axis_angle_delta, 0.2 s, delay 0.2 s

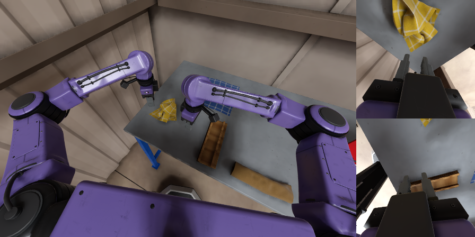R 420 0 120, 0 0 -100, 92 -38 0, 30. L 520 207 123, 0 0 -100, -96 -26 0, 30. Base. Head 9 56. Camera 121 11 600, 55 8 -83, 15 -99 0

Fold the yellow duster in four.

right position: 0.4 3.4 -0.5; rotation: 0.78 -0.61 0.14 0.3
left position: -1.8 2.0 -0.6; rotation: 0.02 0.00 -1.00 16.4
head: 0.0 -0.1
